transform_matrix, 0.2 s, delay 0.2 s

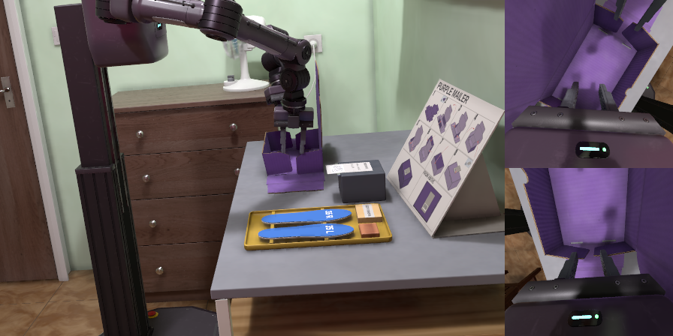R 495 -106 82, -10 9 -99, 100 -1 -10, 43. L 494 72 120, 19 -34 -92, -90 -44 -2, 38. Base. Camera 519 -1882 567, -8 95 -29, 99 5 -9
right matrix: 0.019 0.995 -0.097 0.495 0.996 -0.010 0.091 -0.106 0.089 -0.099 -0.991 0.082; gripper: 0.043
left matrix: 0.394 -0.900 0.186 0.494 -0.835 -0.435 -0.337 0.072 0.384 -0.022 -0.923 0.120; gripper: 0.038
base: 0.000 0.000 0.000

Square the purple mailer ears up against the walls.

right matrix: 0.010 1.000 -0.001 0.498 0.996 -0.009 0.091 -0.106 0.091 -0.002 -0.996 0.071; gripper: 0.044
left matrix: 0.611 -0.730 0.306 0.495 -0.671 -0.682 -0.290 0.116 0.420 -0.028 -0.907 0.118; gripper: 0.027
